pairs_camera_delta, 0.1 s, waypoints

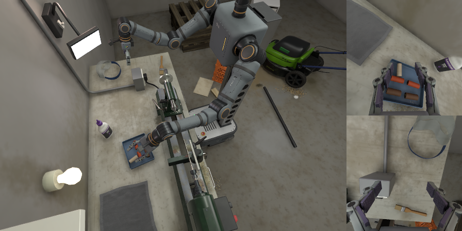R -303 -370 1143, -14 55 82, -31 -81 49, 106. L -194 192 871, -70 55 46, -60 -80 4, 55. Camera 954, -2 -51 -86

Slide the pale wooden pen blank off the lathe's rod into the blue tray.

R: position x=+0 y=+0 z=+0 | L: position x=+1 y=-2 z=-3 rotation rx=+0.0 ry=+0.5 rz=+0.8 grip=-1
